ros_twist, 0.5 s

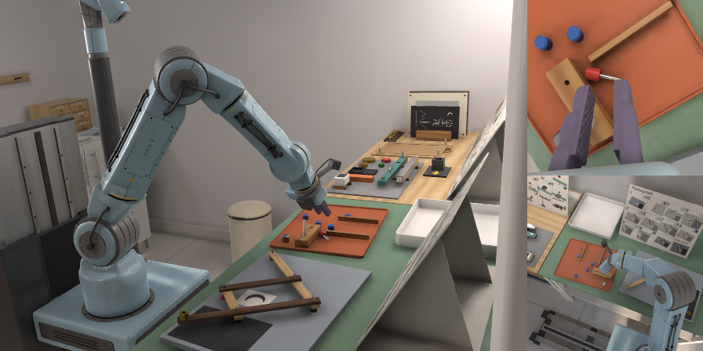R 451 358 94, 22 54 -81, 94 -35 3, 18. Base. Camera 876 -785 559, -44 85 -28, 89 44 -7

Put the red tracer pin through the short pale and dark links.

twist: {linear: {x: 0.001, y: 0.009, z: -0.010}, angular: {x: -0.25, y: 0.05, z: 0.63}}
gripper: {position: 0.017}
cmd_vel: {linear: {x: 0.000, y: 0.000}, angular: {z: 0.000}}
